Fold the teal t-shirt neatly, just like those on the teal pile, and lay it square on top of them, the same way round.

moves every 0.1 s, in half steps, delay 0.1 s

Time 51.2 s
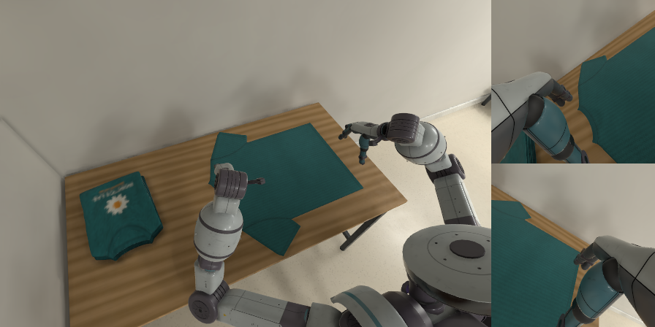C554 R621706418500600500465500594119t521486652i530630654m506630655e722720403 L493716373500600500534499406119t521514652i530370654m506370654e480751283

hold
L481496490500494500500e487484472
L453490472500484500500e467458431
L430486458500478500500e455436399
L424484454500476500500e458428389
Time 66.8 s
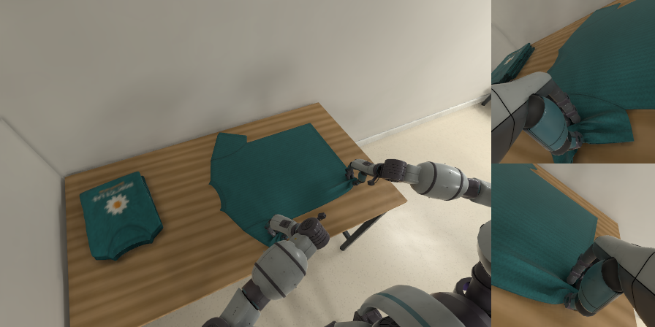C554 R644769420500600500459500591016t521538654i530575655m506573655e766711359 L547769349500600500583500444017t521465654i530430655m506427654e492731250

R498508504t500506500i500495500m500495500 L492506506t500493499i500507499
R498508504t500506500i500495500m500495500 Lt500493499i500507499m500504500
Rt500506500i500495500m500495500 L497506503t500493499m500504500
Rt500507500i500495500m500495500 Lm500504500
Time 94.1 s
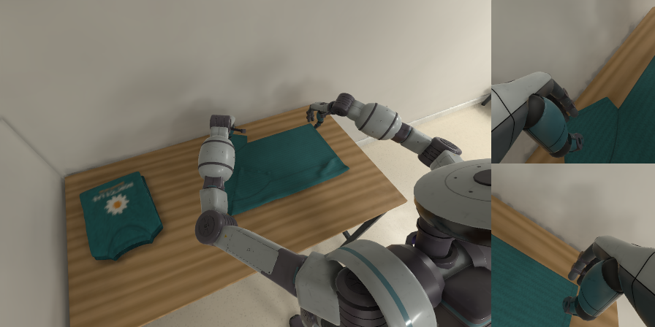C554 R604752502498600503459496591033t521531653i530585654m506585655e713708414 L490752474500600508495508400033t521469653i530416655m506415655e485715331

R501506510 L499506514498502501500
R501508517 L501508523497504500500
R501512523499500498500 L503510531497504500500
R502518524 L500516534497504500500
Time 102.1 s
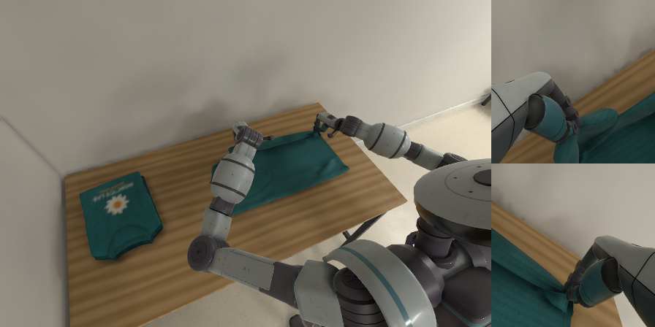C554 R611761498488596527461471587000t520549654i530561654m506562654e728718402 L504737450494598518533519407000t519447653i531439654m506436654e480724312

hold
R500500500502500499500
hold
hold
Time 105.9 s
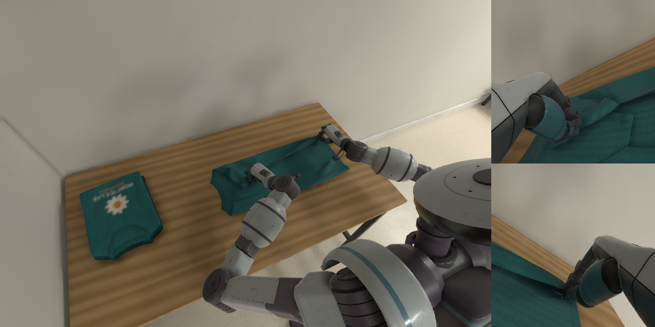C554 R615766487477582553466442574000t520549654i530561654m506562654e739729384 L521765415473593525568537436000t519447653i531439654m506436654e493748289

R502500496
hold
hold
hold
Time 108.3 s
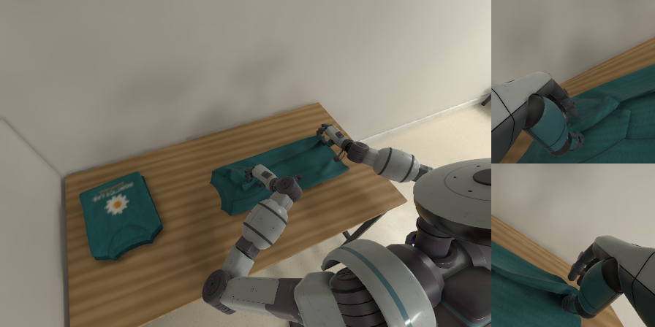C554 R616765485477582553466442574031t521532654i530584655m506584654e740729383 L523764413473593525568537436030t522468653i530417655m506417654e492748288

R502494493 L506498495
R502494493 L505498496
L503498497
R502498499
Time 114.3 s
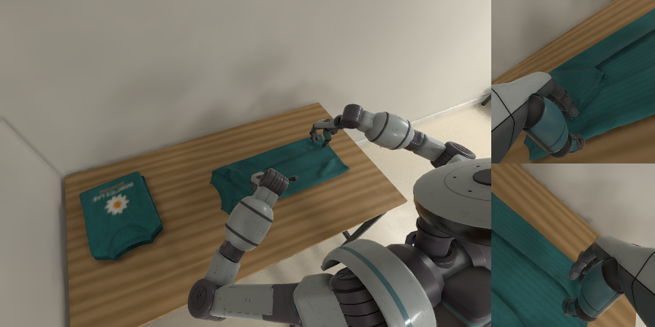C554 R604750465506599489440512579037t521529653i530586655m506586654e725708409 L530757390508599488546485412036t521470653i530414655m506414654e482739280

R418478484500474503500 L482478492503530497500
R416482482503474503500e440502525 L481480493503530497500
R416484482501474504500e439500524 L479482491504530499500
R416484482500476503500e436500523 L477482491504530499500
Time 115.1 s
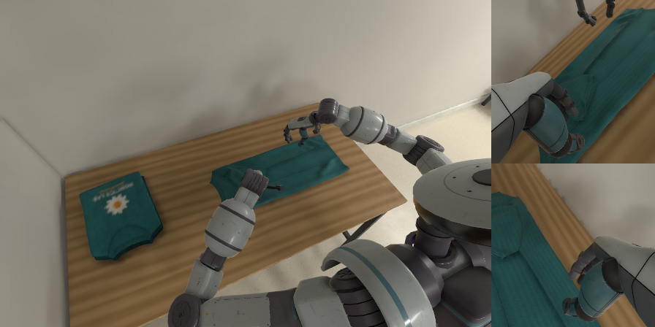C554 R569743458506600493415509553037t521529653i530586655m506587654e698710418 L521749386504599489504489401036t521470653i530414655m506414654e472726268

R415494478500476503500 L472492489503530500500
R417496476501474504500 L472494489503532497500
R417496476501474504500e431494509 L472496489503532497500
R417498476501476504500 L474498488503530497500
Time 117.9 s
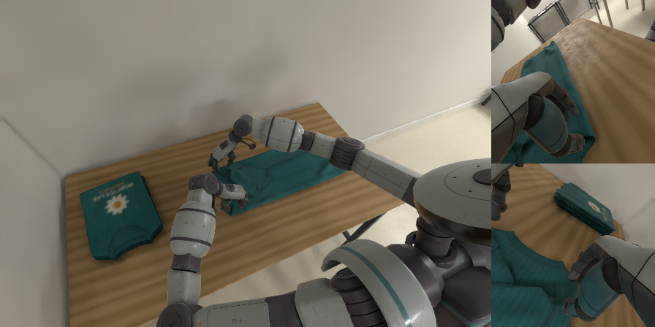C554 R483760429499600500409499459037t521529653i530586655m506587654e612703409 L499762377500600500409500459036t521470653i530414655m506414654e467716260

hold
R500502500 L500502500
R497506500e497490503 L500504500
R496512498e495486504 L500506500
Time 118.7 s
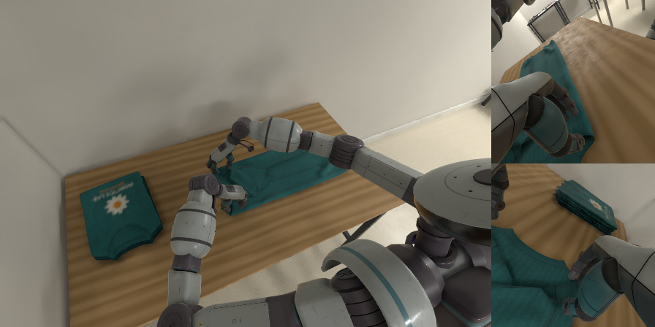C554 R481763428500600500409500459037t521529653i530586655m506587654e610700408 L499763377500600500409500459036t521470653i530414655m506414654e467717260

R486510496500500497500e481488490 L501508502
R486508496e479488491 L502508499
R485506495e479486491 L500506500
R486504496e485486495 L500506500
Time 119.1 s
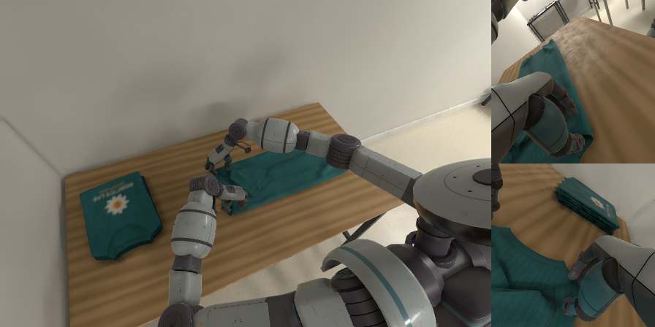C554 R478765427502600500409502459037t521529653i530586655m506587654e606698407 L499765377500600500409500459036t521470653i530414655m506414654e468718260

R490502498e489486496 L500504500
hold
L500500500
hold
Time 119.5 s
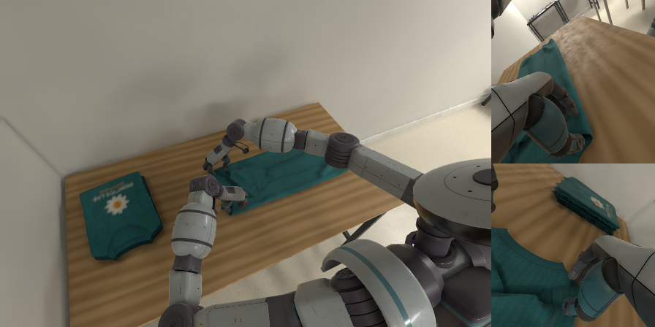C554 R477765427502600500409502459037t521529653i530586655m506587654e603695406 L499766377500600500409500459036t521470653i530414655m506414654e468718260

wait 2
R500502500 L500502500
R500508500 L500508500
R500512500 L500512500
R500512500 L500510500
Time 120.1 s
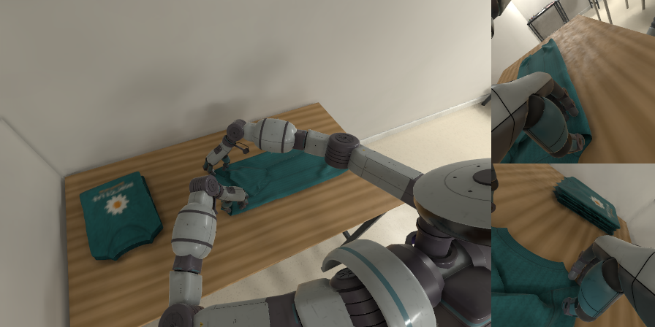C554 R477766427502600500409502459037t521529653i530586655m506587654e603695406 L499766377500600500409500459036t521470653i530414655m506414654e468718260

R500510500 L500508500
R500508500 L500508500
R500508500 L500508500
R501508502 L500506500
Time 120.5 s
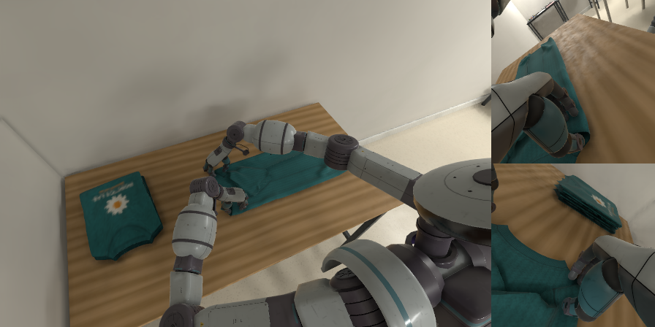C554 R477769427502600500409502459037t521529653i530586655m506587654e603697405 L499768377500600500409500459036t521470653i530414655m506414654e468719260

R501508502 L500508500
Rt500500501 L500508500
R498508501
L498508501m500500501
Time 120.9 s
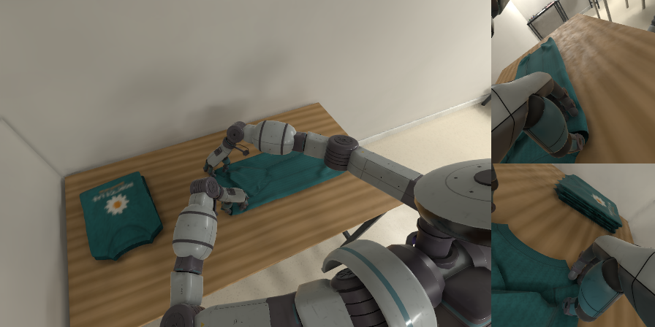C554 R477769427502600500409502459036t521530653i530587655m506587654e603697405 L499769377500600500409500459036t521470653i530414655m506414654e469719260

Ri499499500
R501510502500500500500
hold
Lm500499501
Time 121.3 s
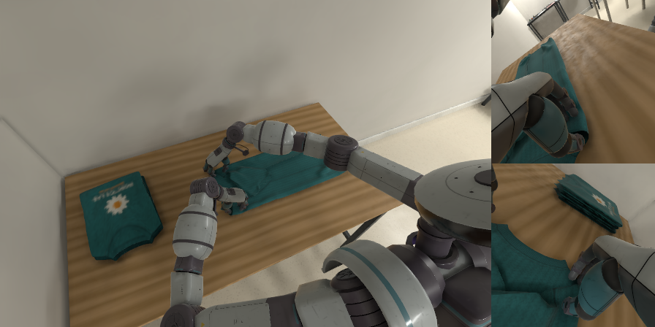C554 R477769427502600501409502459036t521530654i529586655m506586654e602697404 L499769378501600500409501459035t521470653i530415654m506415654e469719260

R500508503i501500500 Li499498500
Rt501499500 Lm500498500
hold
Ri500501500
R501508502t500504500i500497500m500497500 Lt500496500i500502501m500504501
R503508503500500500500t500505500i500495500m500496500 L501508502500500500500t500495500i501503501
R505508503t500505500m500496500 L505508503t500495500i501504500m500504500
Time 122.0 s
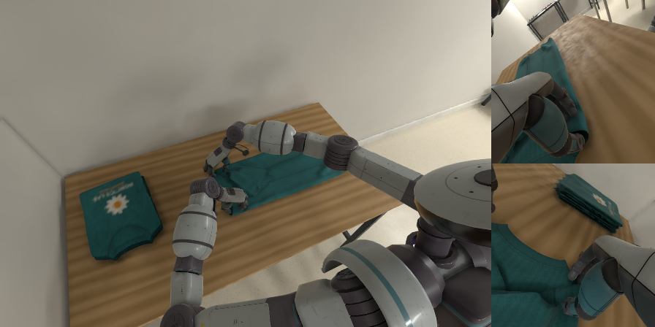C554 R477769427502600501409503459034t521531653i530585655m506585654e602697405 L499769378501600501409501459033t522469653i529415655m506416655e469719260

R505508503502500499500t500505500i500495500m500496500 L505508503502500499500t500495500i500506500m500506500
R504510505t500505500i500495500m500496500 L505508503t500496500i500505500m500505500
R504508505t500504500i500495500m500496500 L505506503t500496500m500504500
R505508503t500505500i500495500m500495500 L505508503t500496500i500505500m500505500
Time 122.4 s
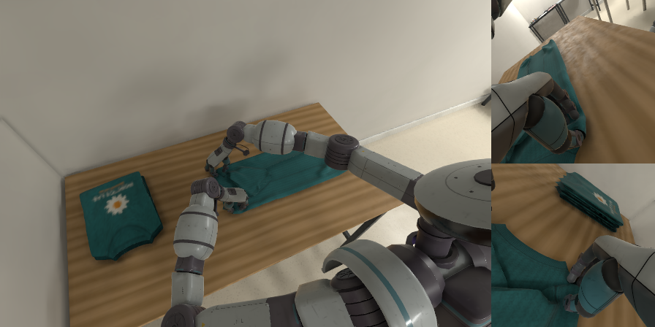C554 R478769427503600502409504459024t521535654i530579655m506580654e603696405 L501769378502600502409503459021t522463653i530422654m506422654e469720260

R507510505t500506500i500494500m500495500 L505508503t500496500i500504500m500505500
Rt500506500i500494500m500495500 L505508503t500495500i500504500
R504508505t500506500i500494500m500495500 L505508503t500495500i500504500m500505500
R505510503t500507499i500493499m500495500 L505508503t500495500i500504500m500505500
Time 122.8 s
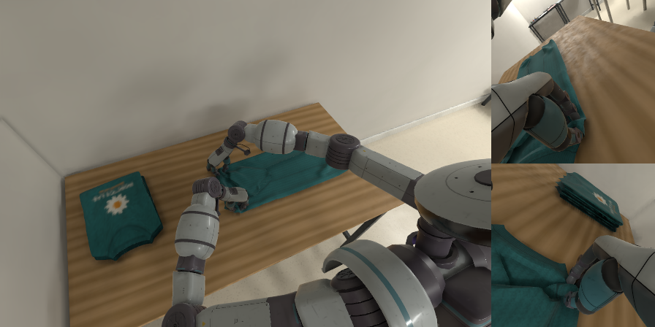C554 R479769427503600502409504459014t521540654i530573655m506575655e604697406 L502769379502600502409502459011t522459653i530428654m506428654e469721261

R507510505t500507499i500493500m500495500 L507508505t500494499i500503500
R507510505t500507499i500494500m500494500 L507508505t500494499i500504500m500505500
R505510506t501502500i500494500m500494500 L507508505t500494499m500505500
R505510506i500493498m500494499 L505508503t500499500i500503501
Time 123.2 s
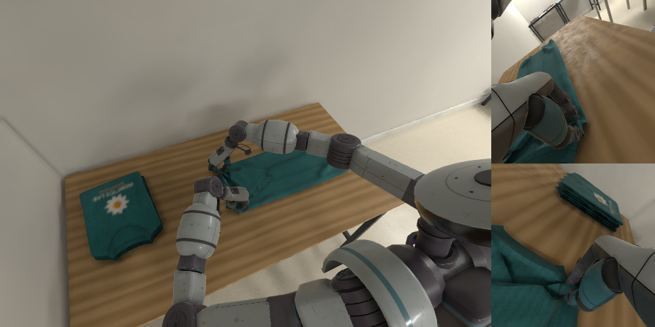C554 R480769428503600502409503459005t521544654i530567656m506570655e605697407 L504769379501600502409502459003t521457654i530433654m506433654e470721261

Ri499498499m500493499 Li500503500m500505500
Rm500493499 Li500504500m500505500
Rt500502499m500493499 L500508500i500504500
Rt501516496i500490497m500495497 Lt502483495i500507498m501503498
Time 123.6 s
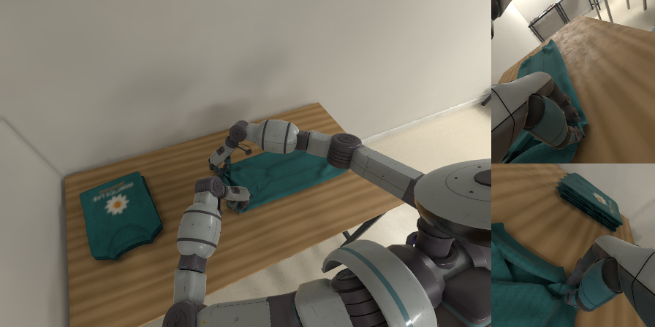C554 R480769428503600502409503459003t521542654i530566655m506566656e606697407 L504769380501600502409502459002t521459654i530436654m506437655e470721262

Rt503528490i499482493m501492495 Lt503469489i499515493m501507495
Rt504538484i499476489m501489493 Lt505459483i499521489m501511493
Rt504537484i499476489 Lm501511494
hold
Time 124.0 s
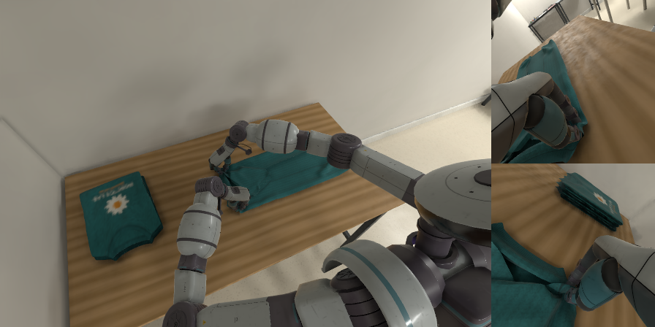C554 R480769428503600502409503459000t521545654i529564655m505564654e606697407 L504769380501600502409502459000t520457654i529437654m506438654e470721262

hold
Rm502490494
Rt505537484
R502504506498500501500i500475489 L500502503497500500500
R505494506497500505500 L503492503494498502500
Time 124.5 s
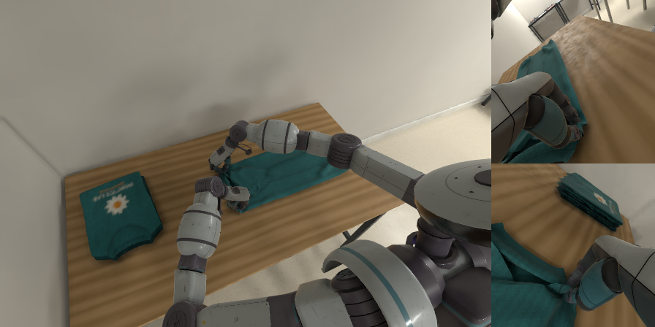C554 R480769428503600502409503459000t521545654i528564655m506563654e606697407 L504769380501600502409502459000t521457654i529436655m507438654e470721262

R509484508497500505500e526496518 L508482506
R515472508498500504500m500490495e528484523 L515470508498500504500
R522462510498500504500e533482527 L521462509
R526458509m501490495e538484526 L525458510498500504500
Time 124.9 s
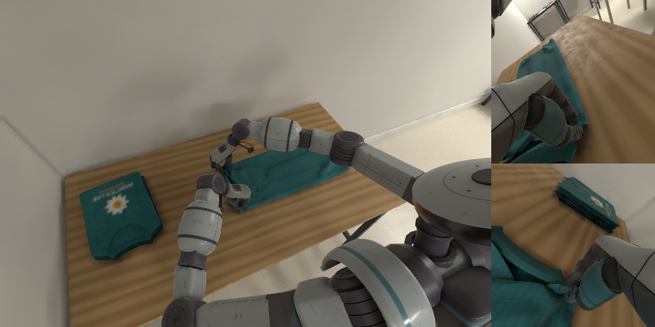C554 R482765429500600500409500459000t521545654i529563655m506562653e610696410 L506766381500600499409499459000t521456654i529436655m507438654e469721264

R533458514497500503500e542486527 L530456514
R536454517498500504500e547484531 L537454518497500503500
R541450520497500505500 L541450520497500503500
R545446522497500505500m500490495 L545446522497500505500
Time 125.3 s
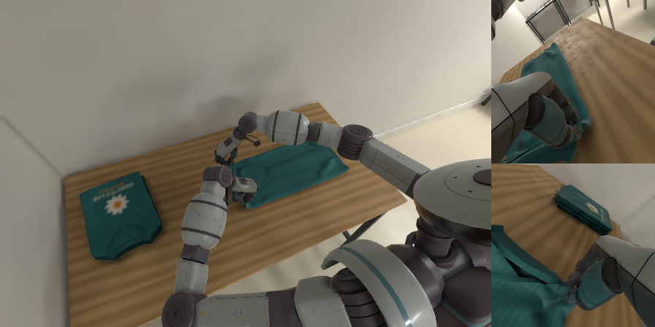C554 R488756432498600499409498459000t521545654i530563655m507562654e619692416 L511756383497600498409497459000t521457654i529436655m507438654e469720270

R549444524495500504500 L549444521497500505500
R552442524497500505500 L555442524497500505500
R555442524495500507500t505538484e563482528 L556442526497500505500
R557442527495500507500i499475488 L557442527497500505500
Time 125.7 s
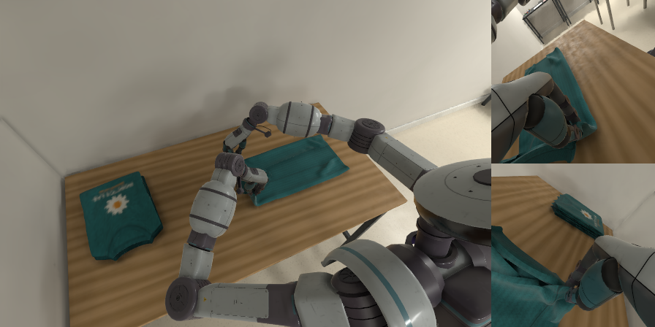C554 R497745436494600498409493459000t521545654i530563655m505561654e631690422 L521745388494600496409493459000t521457654i529436655m507438654e469720281

R559442529495500507500 L557444527498500507500
R559444526497498505500m502490495 L557444527498500507500
R559444526497498505500 L559444529497500505500
R559446526494500505500e558484516 L560446527497500505500
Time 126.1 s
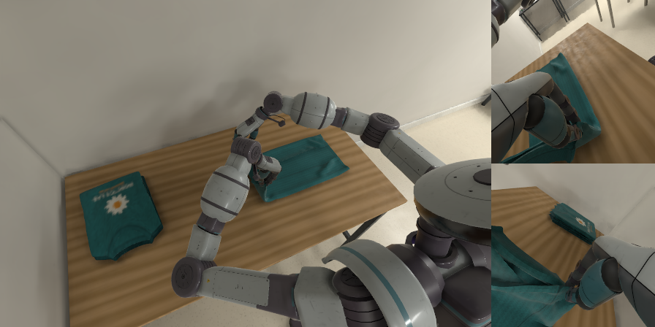C554 R509733441489599496409488459000t521546654i529564655m505562654e645687427 L533733393489599494410487459000t521457654i529436655m507438654e471719296

R562448529494500505500 L562448529497500505500
R560448530495500507500m500489494 L562448529498500507500
R560448530497500505500 L562448529497500508500
R562452529497500505500 L562452529495500507500
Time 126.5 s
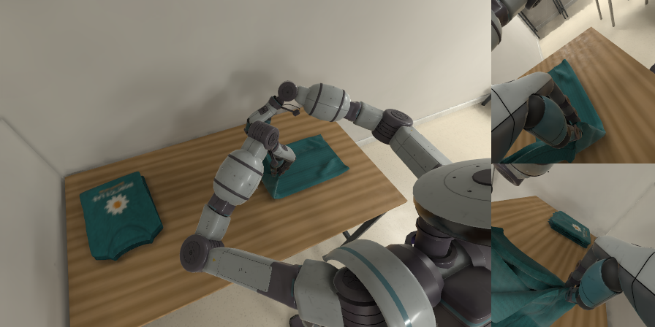C554 R521722447484598493410483460000t521546654i529564655m507562654e657684429 L545722399485599492410483460000t521457654i529436655m507438654e476717313

R560456527495500507500e555490506 L560458527497500505500e521460577
R559464526495500507500e554490504 L559462529498500507500e510444567
R556468526497500505500 L556468526498500507500e514450562
R553474525497500505500 L555474524498500504500e520460557
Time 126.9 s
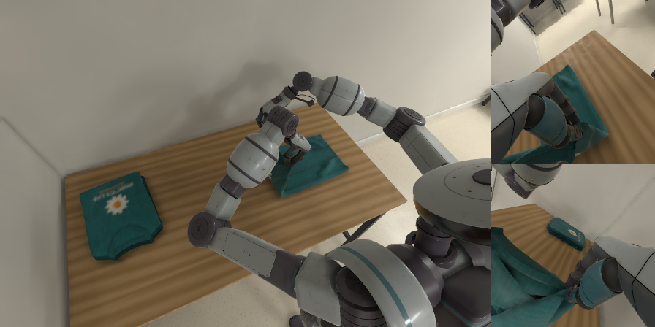C554 R533713452480597491411478460000t521546654i529564655m506562654e669682430 L557713404479597490411477460000t521457654i529436655m507438654e480708330

R551484522497500505500 L549484521498500504500e515458548
R544490520497500505500 L542490522498500504500e514458541
R530496514 L531496515
R514498507 L516498507500500500500
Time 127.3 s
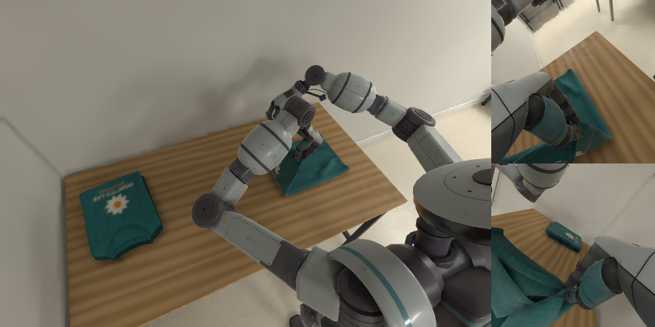C554 R544708457475596489412473461000t521546654i529564655m506562654e678683430 L568709409475596488412473461000t521457654i529436655m507438654e484700340

hold
hold
hold
L500500500
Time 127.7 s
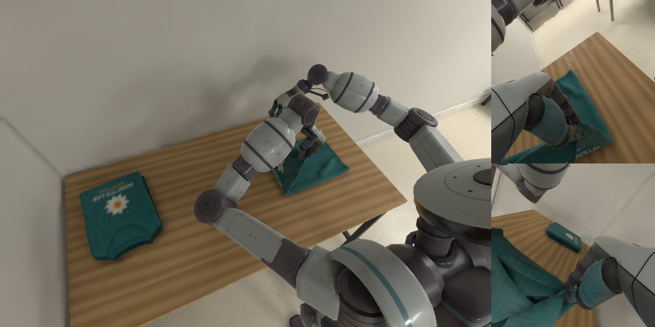C554 R545708458475596489412473461000t521546654i529564655m506562654e679683430 L569709410475596488412472461000t521457654i529436655m507438654e485699342

hold
R501500502
hold
hold
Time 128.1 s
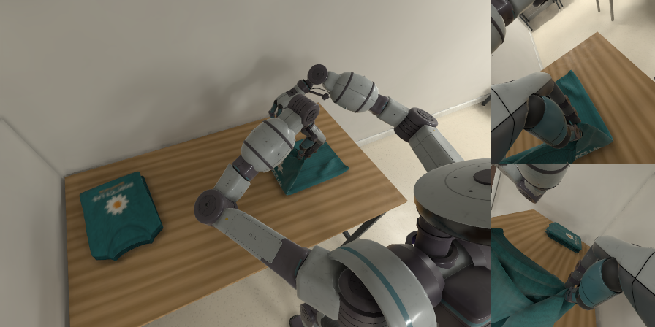C554 R546708458475596489412473461000t521546654i529564655m506562654e679683430 L570709410475596488412473461000t521457654i529436655m507438654e485699342

hold
hold
hold
hold
